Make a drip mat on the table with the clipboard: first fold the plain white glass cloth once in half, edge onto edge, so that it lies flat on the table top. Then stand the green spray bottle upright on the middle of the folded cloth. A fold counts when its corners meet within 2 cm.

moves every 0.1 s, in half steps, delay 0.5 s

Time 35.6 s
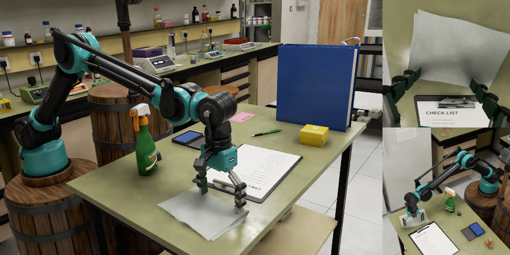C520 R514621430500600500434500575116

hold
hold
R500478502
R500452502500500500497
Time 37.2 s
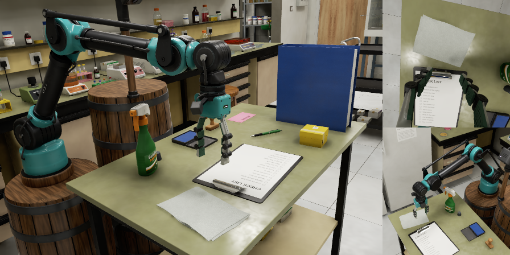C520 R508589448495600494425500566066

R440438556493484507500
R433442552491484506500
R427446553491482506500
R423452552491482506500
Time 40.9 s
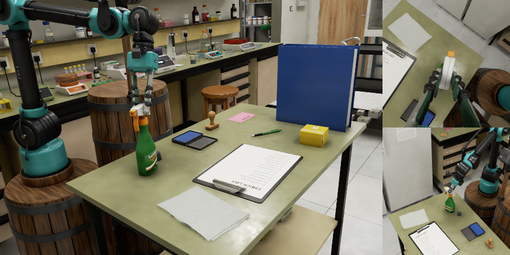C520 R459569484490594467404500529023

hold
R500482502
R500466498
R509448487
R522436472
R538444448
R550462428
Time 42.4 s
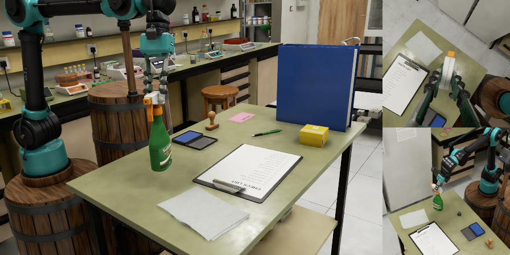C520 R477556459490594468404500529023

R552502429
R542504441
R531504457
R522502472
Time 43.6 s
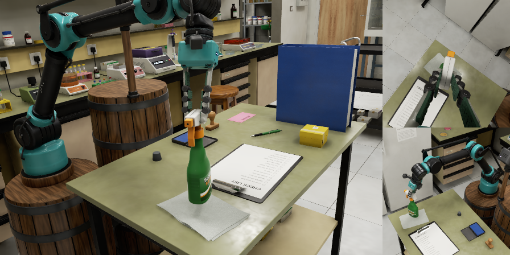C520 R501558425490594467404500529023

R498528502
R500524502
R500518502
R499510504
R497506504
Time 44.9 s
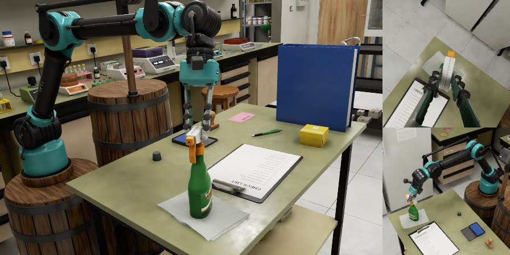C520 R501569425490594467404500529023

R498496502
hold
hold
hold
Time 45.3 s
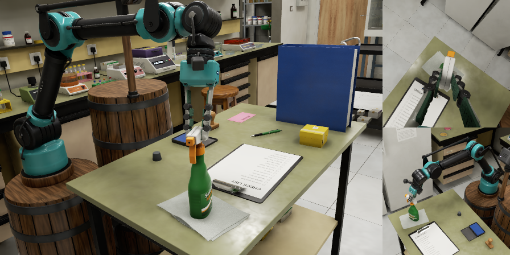C520 R501569425490594467404500529025

hold
R500494502500500500503
R501480506
R502462511500500500507
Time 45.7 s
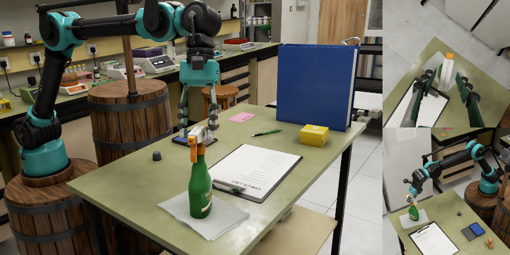C520 R501569425490594467404500529064

R504444521
R508432532498500500509
R511432547
R515442558500500500504
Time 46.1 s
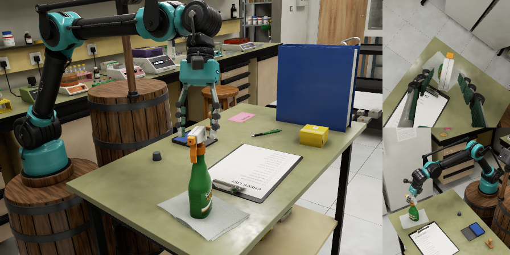C520 R501567425490594468404500529063

R515456560
R516468556
R512480543
R508488532
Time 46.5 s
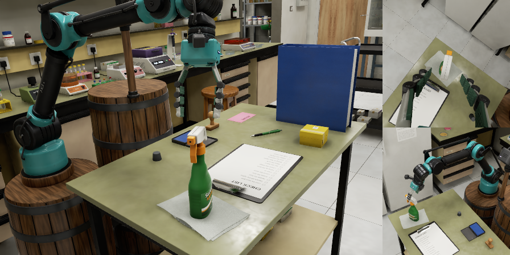C520 R503553433490594467404500529077

R503492517
R500496508
hold
hold
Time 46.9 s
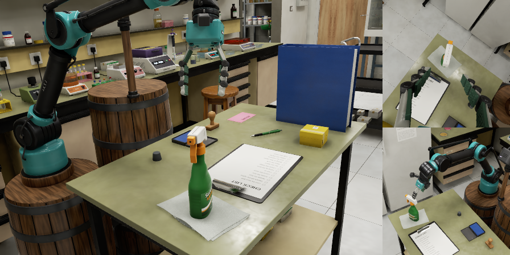C520 R506548443490594467404500529079

hold
hold
hold
hold
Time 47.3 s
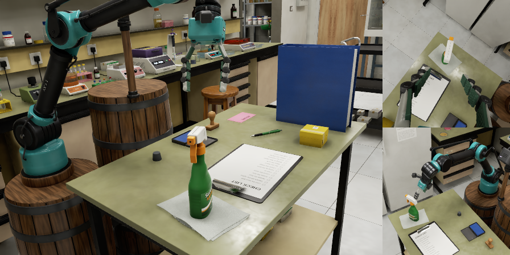C520 R507547445490594467404500529079

hold
hold
hold
hold
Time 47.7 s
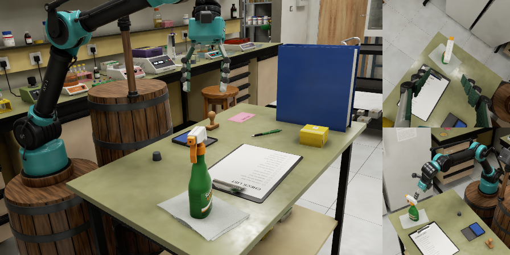C520 R507547445490594467404500529079

hold
hold
hold
hold
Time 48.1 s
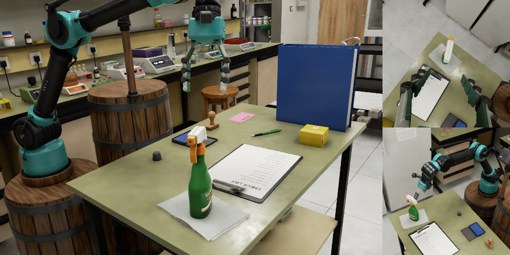C520 R507547445490594467404500529079

done
